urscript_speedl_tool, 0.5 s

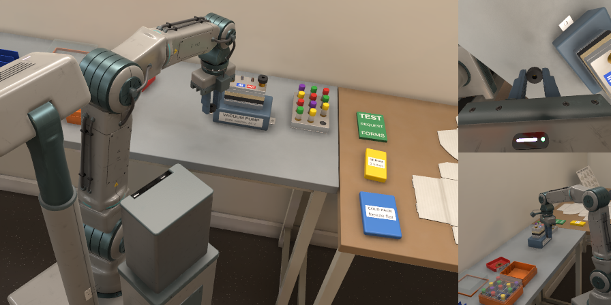R 27 828 1002, 0 100 -1, 73 0 69, 26. Base. Camera 931, 6 70 71, 100 -9 0

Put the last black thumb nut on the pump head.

speedl(in_tool([0.024, 0.100, -0.141, 0.01, 0.00, -1.70]), a=5)
rq_move(213)
set_base([0.000, 0.000, 0.000])
